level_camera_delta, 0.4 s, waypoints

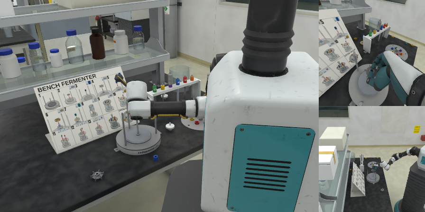R -122 558 1017, -40 87 28, 58 0 81, 4, tips 18 32 107, 18 59 108, 6 44 66, -10 42 59, -22 41 54. Base. Camera 710, -2 46 89, 100 4 0

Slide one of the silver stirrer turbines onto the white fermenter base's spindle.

R500540499500498500496t500502498i501496498m500500500r500500500l500500500 B500500500
